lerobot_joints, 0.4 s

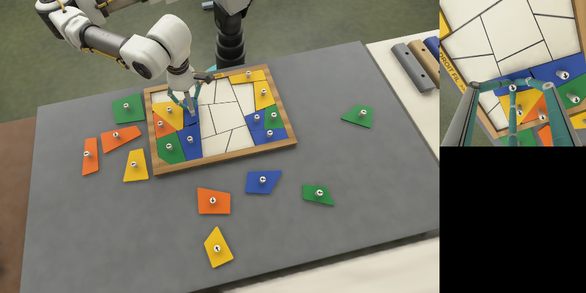R joints 97 102 -78 124 -84 98 -80, 333 -420 33, 0 1 -100, 23 -97 -1, 10, tips 0 -10 199, 9 5 199, -11 6 199. Torso joints 231. Base. Camera 743 -565 700, -33 20 -92, 58 81 -4
{"j1.pos": 96.8, "j2.pos": 101.7, "j3.pos": -78.2, "j4.pos": 124.1, "j5.pos": -84.1, "j6.pos": 97.6, "j7.pos": -80.3, "grip.pos": 6, "thumb_x.pos": 0.0, "thumb_y.pos": -10.3, "thumb_z.pos": 199.3, "index_x.pos": 9.1, "index_y.pos": 5.3, "index_z.pos": 199.1, "middle_x.pos": -11.3, "middle_y.pos": 6.5, "middle_z.pos": 198.9, "t1.pos": 230.6, "forward.pos": 0.0, "left.pos": 0.0, "turn_left.pos": 0.0}

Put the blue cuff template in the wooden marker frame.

{"j1.pos": 96.3, "j2.pos": 101.9, "j3.pos": -78.5, "j4.pos": 123.2, "j5.pos": -84.5, "j6.pos": 97.0, "j7.pos": -81.5, "grip.pos": 0, "thumb_x.pos": 0.0, "thumb_y.pos": -6.5, "thumb_z.pos": 198.1, "index_x.pos": 2.2, "index_y.pos": 1.8, "index_z.pos": 196.6, "middle_x.pos": -5.2, "middle_y.pos": 3.3, "middle_z.pos": 197.3, "t1.pos": 230.6, "forward.pos": 0.0, "left.pos": 0.1, "turn_left.pos": 0.0}
